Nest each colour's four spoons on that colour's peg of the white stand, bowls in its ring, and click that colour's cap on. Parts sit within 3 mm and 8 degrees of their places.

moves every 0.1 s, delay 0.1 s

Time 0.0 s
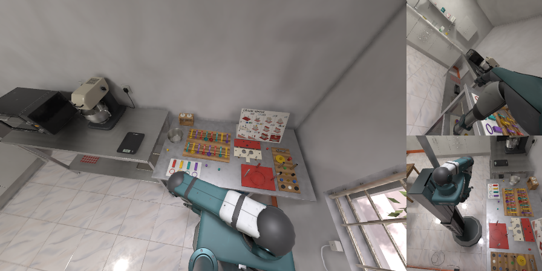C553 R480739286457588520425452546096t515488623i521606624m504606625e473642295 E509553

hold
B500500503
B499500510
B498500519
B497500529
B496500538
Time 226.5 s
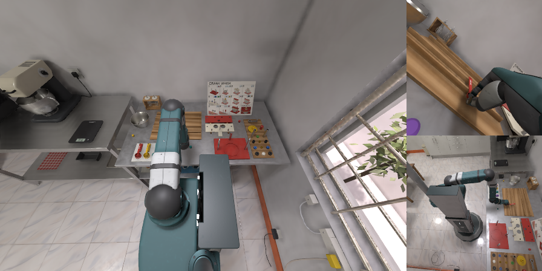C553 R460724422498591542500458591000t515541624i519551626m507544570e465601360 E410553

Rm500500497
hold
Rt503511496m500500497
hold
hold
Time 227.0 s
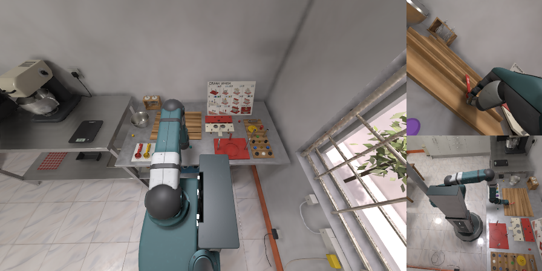C553 R460724422498591542500458591000t516541624i519551626m507544566e465601360 E410553

hold
hold
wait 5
R500496500
R500491500
R500482499
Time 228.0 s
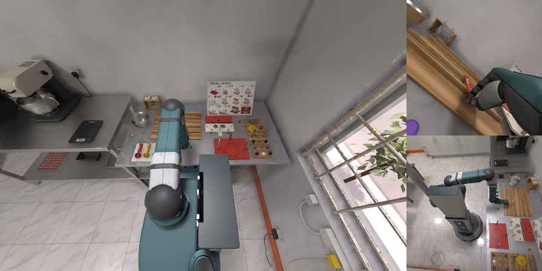C553 R460722422498591542500458591000t516541624i519551626m507544565e465600360 E410553

R501476495
R503476481500501501500
R505481467499501501500
R507488458499501500500
R508495454499502500500
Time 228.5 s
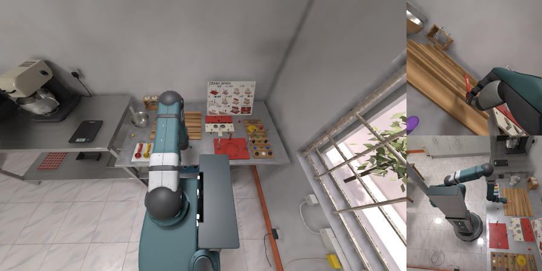C553 R462711409498591542502459591000t516541624i519551626m507544565e466587356 E410553

R508499453
R508499453499502500500
R508499453499502500500
R508499453499502500500
R508500453499502500500
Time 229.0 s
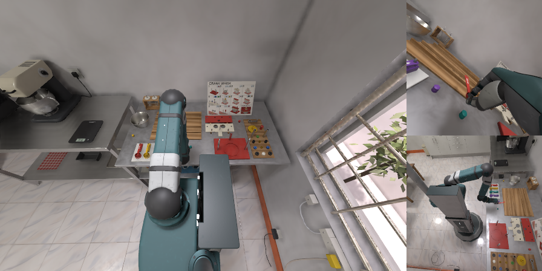C553 R466710384499592540505460591000t516541624i519551626m507544565e469588356 E410553

R508500456499502499500
R505500473
R501500491
hold
hold
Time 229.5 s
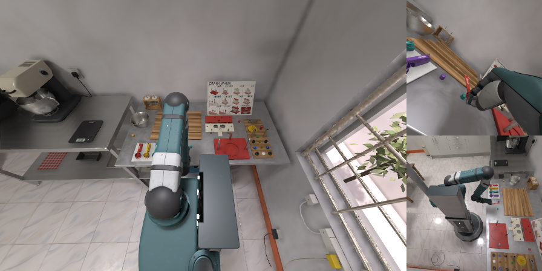C553 R468710371501592539507461592000t516541624i519551626m507544565e471591357 E410553

hold
B505500500
B513500500
R499500500 B522500500
B531500500
B539500500
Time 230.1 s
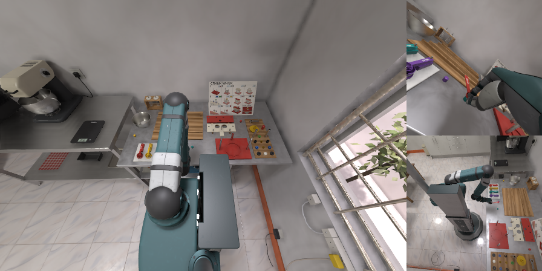C553 R468710371501592539507461592000t516541624i519551626m507544565e468591357 E410553

B547500500
B553500500
B559500500
B563500500
B567500500
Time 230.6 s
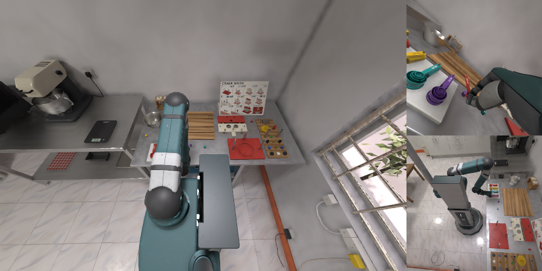C553 R468710371501592539507461592000t516541624i519551626m507544565e467591357 E410553

B568500500
B569500500
B568500500
B566500500
B563500500
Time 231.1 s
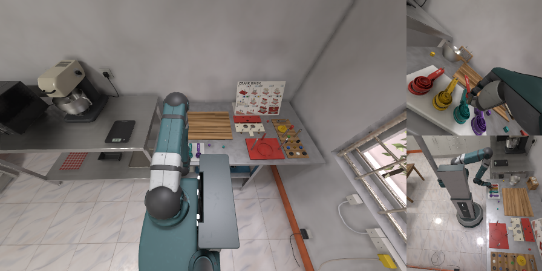C553 R468710371501592539507461592000t516541624i519551626m507544565e467591357 E410553

B559500500
B553500500
B546500500
R501500500 B539500500
B531500500
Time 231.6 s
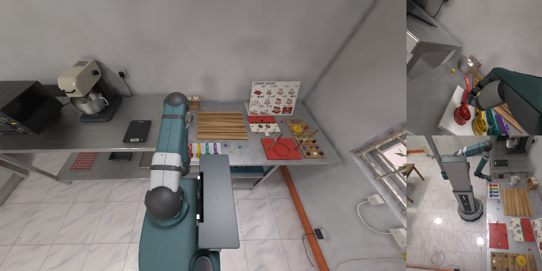C553 R468710371501592539507461592000t516541624i519551626m507544565e469591357 E410553

B522500500
B513500500
hold
hold
R515501500499505501500 B500500500
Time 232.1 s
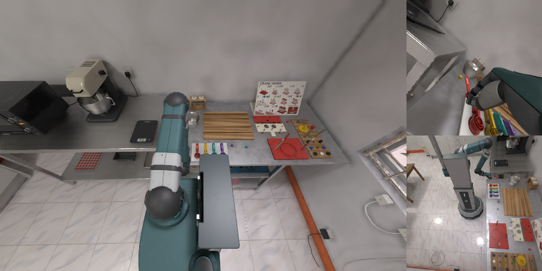C553 R468710371501592539507461592000t516541624i519551626m507544565e471591357 E410553

R528503500498510502500
R533504501497511503500
R533503500497511503500
R527502500498509502500
R519502500498506501500
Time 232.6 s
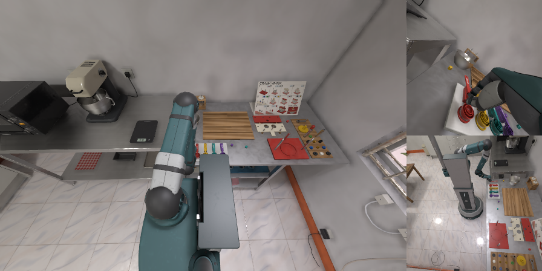C553 R482712371503594535524465590000t516541624i519551626m507544565e484589355 E410553

R512501500499504501500
R507501500
R504503500500501500500
R502505500
R501506499
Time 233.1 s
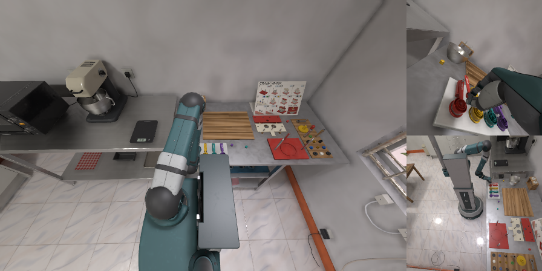C553 R487713371504594534530466589000t516541624i519551626m507544565e487590355 E410553

R500506499
R500507500
R500508500
R500507500
R500506500
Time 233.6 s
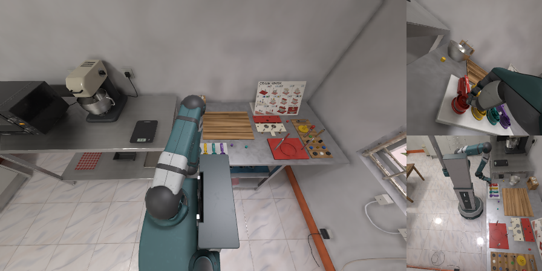C553 R487717371504594534530467589000t516541624i519551626m507544565e487594356 E410553

hold
R500501500
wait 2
Rt501506498i500494498
Rt500501500i500499500
Rt500498500i500502500
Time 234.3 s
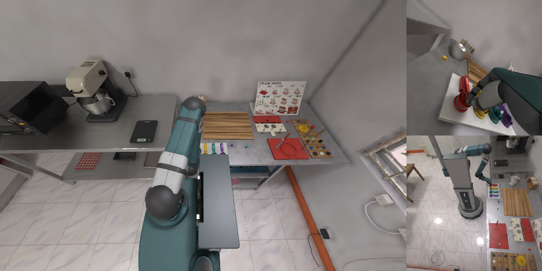C553 R487718371504594534530466589000t515540624i519552626m507544565e487595356 E410553

Rt500496500i500504500
Rt500493500i499509500m500500502
Rt500492500i498509499m500500505
Rt500496500i497506499m500500506
Rt500499500i497501500m500500506
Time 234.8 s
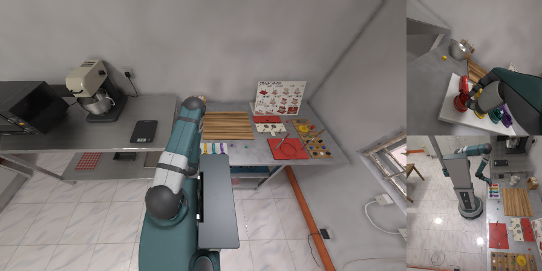C553 R487718371504594534530466589005t515532624i518561625m507543569e487595356 E410553

Rm500500504
hold
Rm500500502
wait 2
R500493500
R500486500
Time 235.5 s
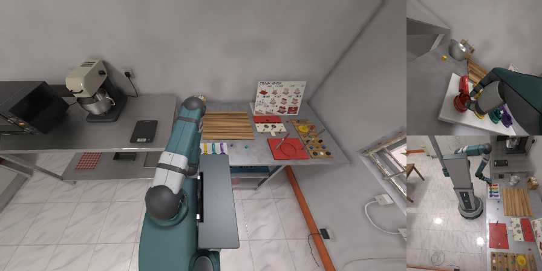C553 R487718371504594534530467589004t515533624i516560626m507543574e487594356 E410553

R500479499
R500477499
R500485500
hold
hold
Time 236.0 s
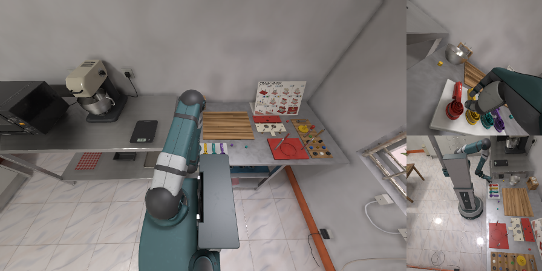C553 R487709371504594534530466589004t515533624i516560626m507543574e486585353 E410553

R500500500
hold
Rt500495501i500507501m499500504
Rt499482503i500521503m499504521
Rt500466502i503531502m498524542
Rt500463498i505532499m499554545
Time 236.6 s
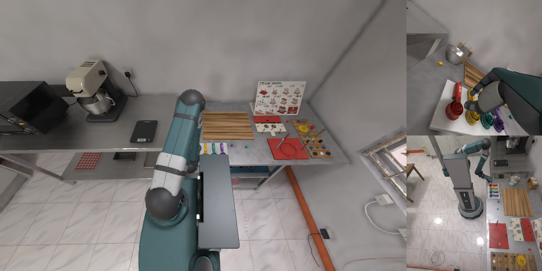C553 R487709371504594534530466589020t515523627i515573628m506544587e486585353 E410553

Rt501470496i506527496m499553530
Ri506516496m502537510
Rt500493498m502520500
hold
Rm501506500
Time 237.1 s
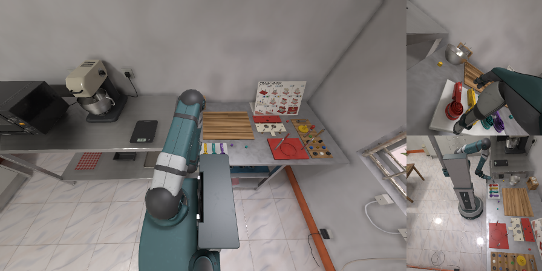C553 R487709371504594534530466589096t515488623i523602625m506603625e486585353 E410553

R496501507498498500500t500513501i500492500m500488500
R487503526495495501500t500516501i500490500m500488500
R480504541493492502500t500515501m500489500
R477505547491492501500t500512500i501491499m500488500
R476505547491492501500t500513500i500489500m500488500
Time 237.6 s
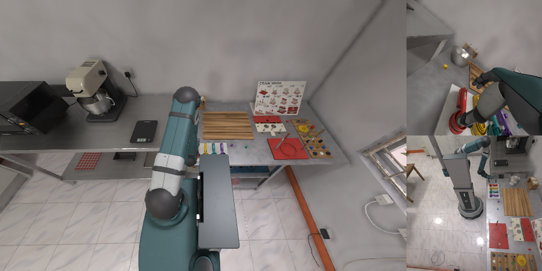C553 R481711384500596526522474594075t515504624i523592626m506594625e479579352 E410553

R476504547491492500500t500513500i500488500m500488500
R475504546491492499500t500512500i500488500m500488500
R475505546492492499500t500510500i500488500m500488500
R475505546492492499500t500501500i500496500m500495500
R475505546491492498500t500508498i500495499m500495498
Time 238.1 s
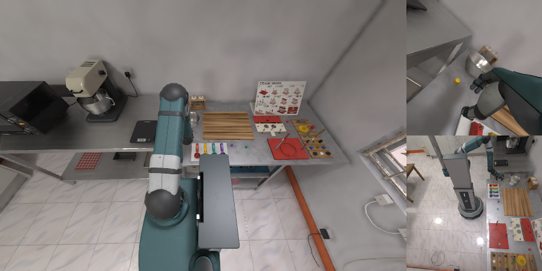C553 R468714409498600510507491599039t515521624i524574626m506575625e469580353 E410553

R478506541493493498500t500503500i500496500m500496500
R486509526496496499500
R493509512498498499500t500502500i500498500m500499500
R497505504t501516496i499492498m500492497
R499502500500500500500t500503500i500498500m500498500
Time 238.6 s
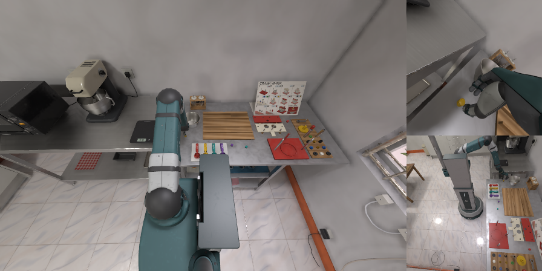C553 R461718424500600499498501600030t515525624i524570625m506570625e465587356 E410553

Rt501509498i500495499m500495499
Rt499491502i501504501m500503502
R500502500
R500508499501500500500
R500514498
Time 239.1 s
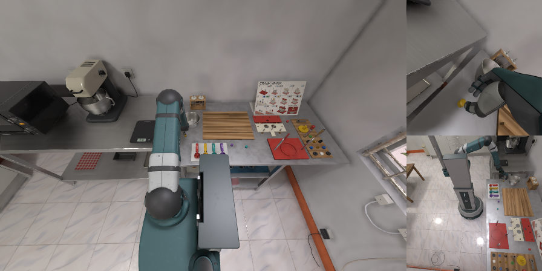C553 R460719424500600500498500600027t515526624i524569625m506568625e465588356 E410553

R500516499
R500515500
R500513499
R500509499
R500505499
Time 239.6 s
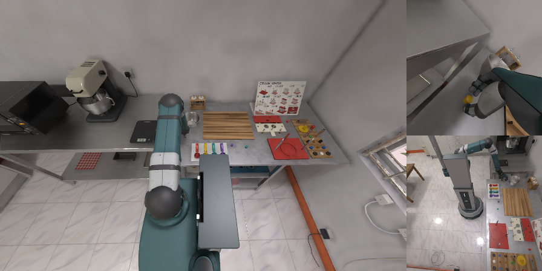C553 R461727423500600500498500600030t515524624i524569625m506569625e465594358 E410553

hold
hold
Rt500504500i500497500m500496500
Rt500505500i500495500m500495500
Rt500505500m500495500
Rt500505500i500495500m500495500
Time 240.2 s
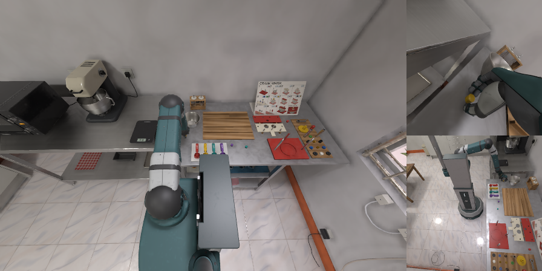C553 R461728423500600500498500600023t515528624i524566625m506565625e465595358 E410553

Rt500504500i500495500m500495500
Rt500504500i500495500m500495500
Rt500504500i500495500m500495500
Rt500499500i500495500m500499500
Rt501509497i499496498m500496497
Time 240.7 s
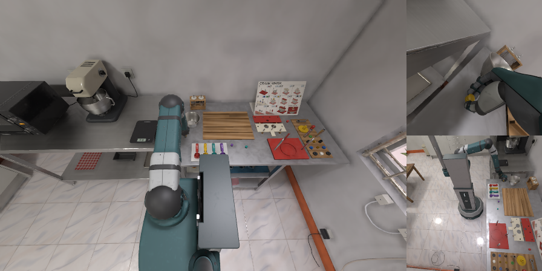C553 R461728423500600500498500600013t515531625i524560626m506559626e465595358 E410553

R500500500t502521492i498491496m500491495
Rt503528489i497490495m499488494
Rt502522492i498490497m499491496
Rm499490496
Ri498489496
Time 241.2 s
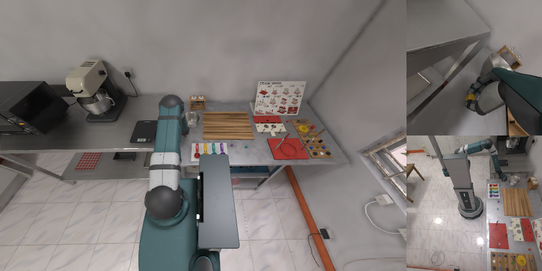C553 R461728423500600500498500600010t515535624i524560625m505558625e465595358 E410553

Rt502519493
hold
R500495500
R500489500
R500475500
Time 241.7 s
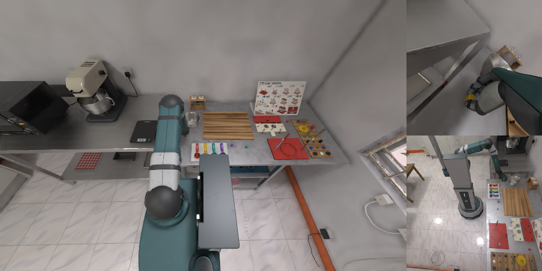C553 R461726423500600500498500600010t515534624i524560625m505558625e465593358 E410553

R500461500
R504458497500501500500t502521492i498488496m500490495
R510464493500503500500t502524490i497487495m500488494
R522478486500505501500t502527488i497485494m500487493
R534492479501507500500t503528487m500486493
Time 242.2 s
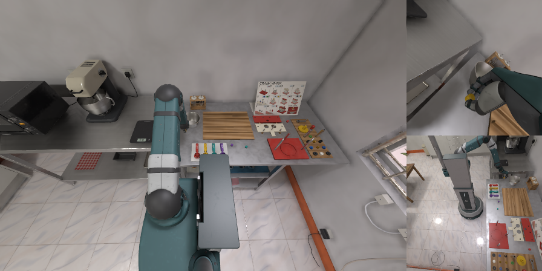C553 R464707421500600501501499600009t515534624i524560625m506558625e468576351 E410553

R539499475501508500500i497484493
R540501474501509500500
R541501474501509500500
R542500474501509500500
R542500474501509499500
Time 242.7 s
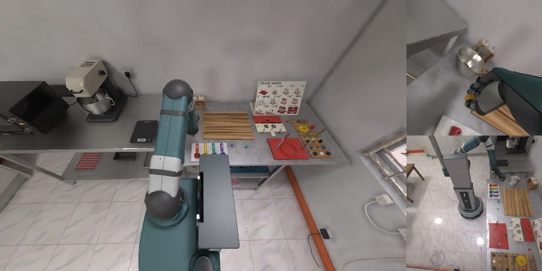C553 R484707407500600504517497598009t516534623i524559625m508558625e480572347 E410553

R541500474501509499500
R534502479501508499500
R523504486501505499500
R513503492
R505501497500501500500
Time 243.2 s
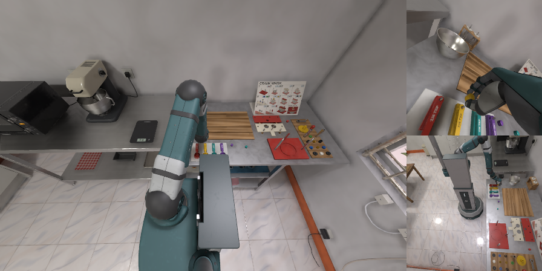C553 R501708397502600506530494595009t516534623i524559625m508558625e488571345 E410553

R502500499
hold
hold
hold
R501509499499501501500
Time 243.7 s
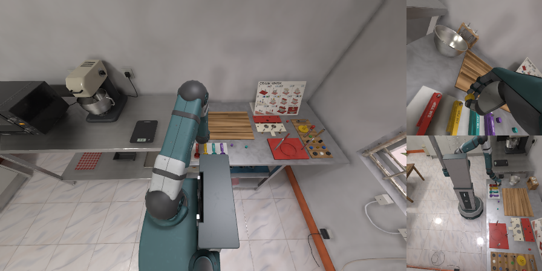C553 R501708396502600506531494595009t516534623i524559625m508558625e489571345 E410553

R502518498499503502500
R502516499
R500509500500501501500
R499506500
R500505500
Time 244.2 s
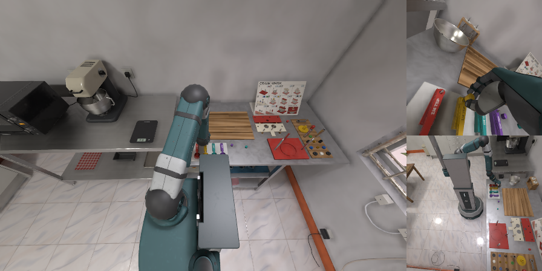C553 R502715396499600505534496594009t516534623i524559625m508558625e490577348 E410553

R501505500
R500505500
R499504500
R500504499
R500505499
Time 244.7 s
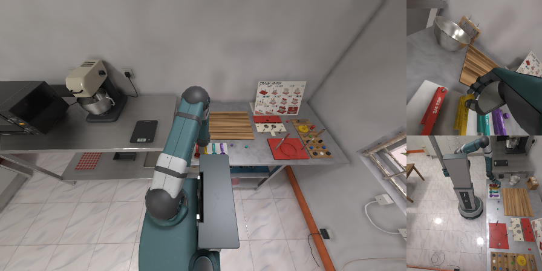C553 R502717396499600505534496594009t516534623i524559625m508558625e491579349 E410553

R500506500
hold
hold
R500501499
R500498499
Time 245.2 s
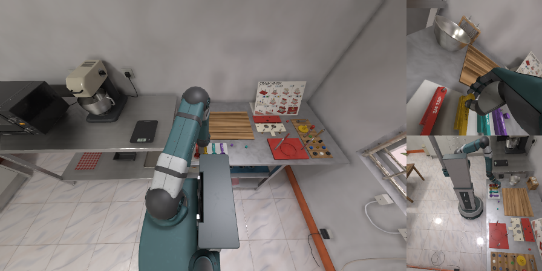C553 R502717396500600505534495594010t515534623i524559625m508558625e491579349 E410553

R500498499
R500498499
hold
hold
R500500500
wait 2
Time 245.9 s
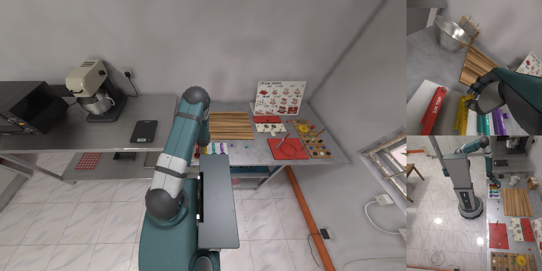C553 R502717396500600505534496594010t516534623i524559625m508558625e491579349 E410553

hold
R500499499t502518494i498491497m498491496
R500498499t500503499i500498499m500498499
Rt500498500i500502500m500502500
Rt500496500i500503500m501504500
Rt500492500i500507500m501509500
Rt499491501i500509500m500511500
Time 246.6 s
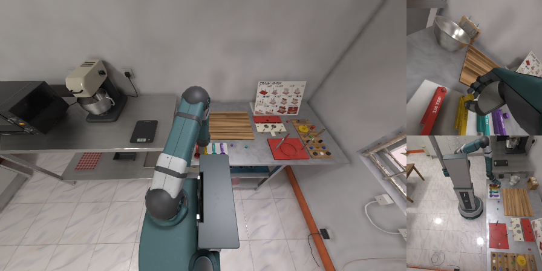C553 R502717396499600505534496594016t516531624i525563625m508561625e491579349 E410553

Rt499494501i499507500m499508500
Ri499503500m498503500
Ri499500500
hold
Ri500499500m500499500
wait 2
R500492500
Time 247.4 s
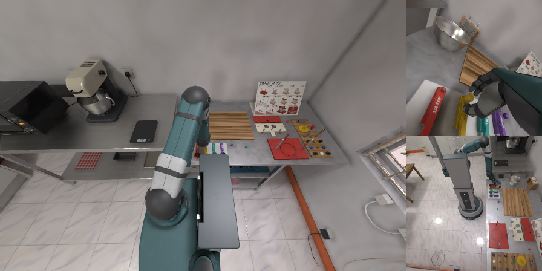C553 R502717396499600505534496594031t515524625i524569625m506569625e491579349 E410553

R500484500
R502479501499500500500
R506475504498500500500
R511476508497500500500
R514480510496500499500
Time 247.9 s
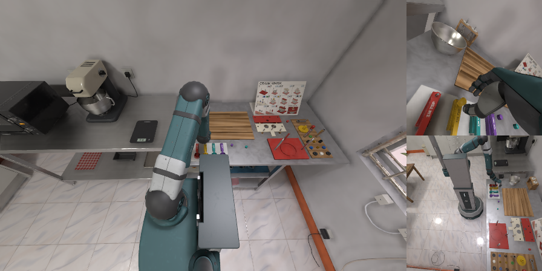C553 R504706397500600503534498594030t515524625i524569625m506569625e490569343 E410553

R510488507
R505496503
hold
R500500500
B499500500
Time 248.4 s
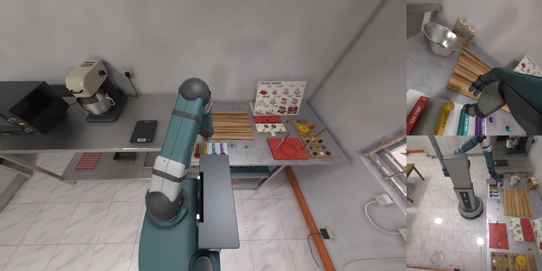C553 R507702399500600500534500594030t515524625i524569625m506569625e490567341 E410553

B492500500
B479500500
B465500500
B453500499
B446500499
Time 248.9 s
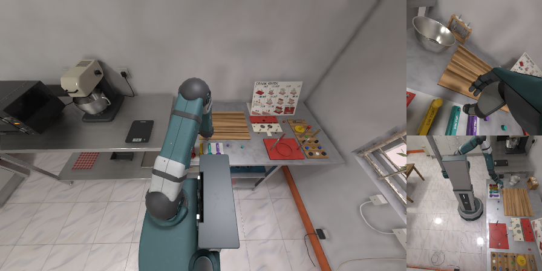C553 R508702399500600500534500594030t515524625i524569625m506569625e491567341 E410553

B443500499
B444500499
B448500499
B457500499
B470500500
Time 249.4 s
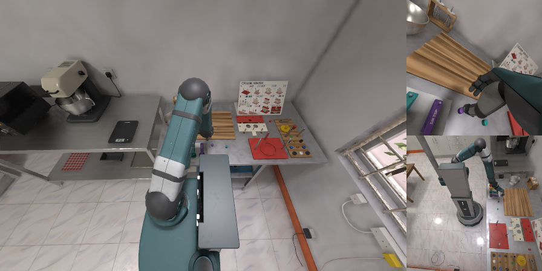C553 R507702399500600500534500594030t515524625i524569625m506569625e489567341 E410553

B484500500
hold
hold
hold
hold
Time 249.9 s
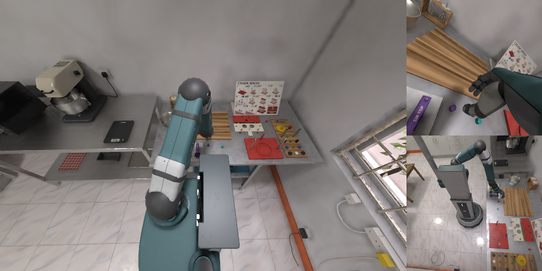C553 R507702399500600500534500594030t515524625i524569625m506569625e490567342 E410553

hold
hold
R500503500
R501521499
R501538499
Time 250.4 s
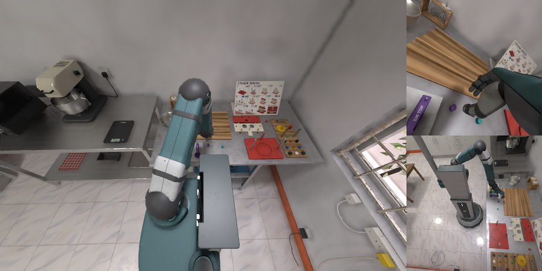C553 R508706399500600500534500594030t515524625i524569625m506569625e491570344 E410553

R501537500500501500500
R501526500
R500513499
R500504499
R500501499500500500500
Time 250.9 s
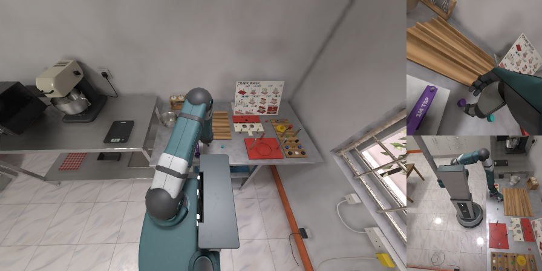C553 R508718399500600500534500594030t515524625i524569625m506569625e493581349 E410553

hold
R500501500
R500506500
R500513500
R500516500
R500516500
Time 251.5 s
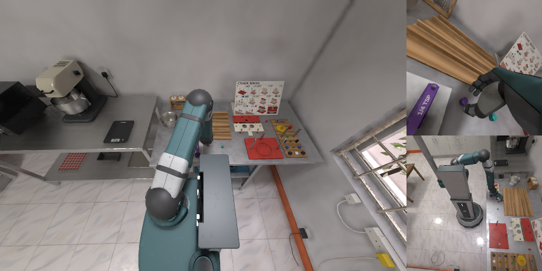C553 R508722399500600500535500594030t515524625i524569625m506569625e494585350 E410553

R500513500
R500510500
R500506500
hold
hold
